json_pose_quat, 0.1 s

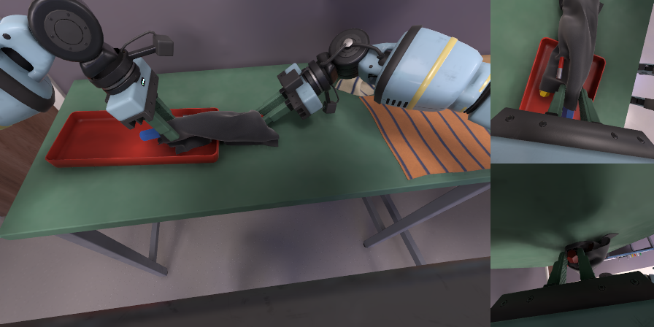R 577 -92 23, -9 80 -59, -99 -11 0, 21. L 532 100 57, 0 -36 -93, -100 -2 1, 26. Base. Head -7 56. Camera 214 -9 381, 55 -7 -83, -12 -99 0
{"right": {"position": [0.577, -0.092, 0.023], "rotation": [0.299, -0.665, 0.596, 0.337], "gripper": 0.021}, "left": {"position": [0.532, 0.100, 0.057], "rotation": [0.130, 0.701, -0.689, 0.128], "gripper": 0.026}, "base": [0.000, 0.000, 0.000], "head": [-0.121, 0.979]}

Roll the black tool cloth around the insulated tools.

{"right": {"position": [0.578, -0.100, 0.023], "rotation": [0.294, -0.666, 0.598, 0.334], "gripper": 0.013}, "left": {"position": [0.532, 0.101, 0.057], "gripper": 0.020}}
